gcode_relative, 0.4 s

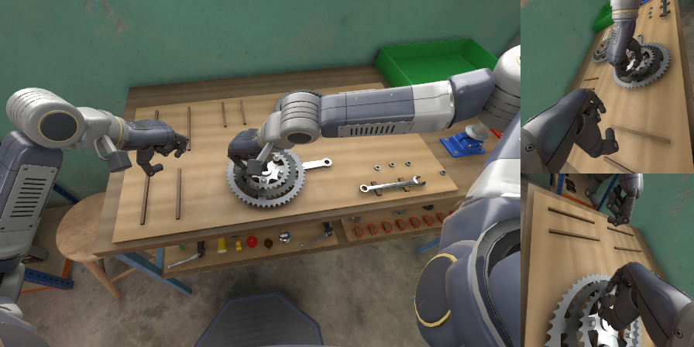R 447 -30 45, -2 -2 -100, 65 76 -3, 2, tips 18 33 107, 18 57 109, 7 43 67, -10 41 60, -21 41 54. L 451 144 100, 0 0 -100, -64 77 0, 19, tips 17 -23 106, 17 -71 108, 6 -44 74, -10 -40 66, -21 -39 60. Base. Camera 104 -10 536, 55 -8 -83, -15 -99 0

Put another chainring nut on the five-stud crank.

T1 G91 G1 X0.0 Y0.0 Z0.0 A0.0 B0.0 C0.0 S12.7
T1 M100 (thumb) -1.1 -5.0 0.0
T1 M100 (index) -1.0 8.9 -1.0
T1 M100 (middle) 0.0 0.0 4.6
T1 M100 (ring) 0.1 -0.6 3.0
T1 M100 (little) -0.4 -0.5 2.7
T2 G91 G1 X0.0 Y0.0 Z0.0 A0.0 B0.0 C0.0 S19.3
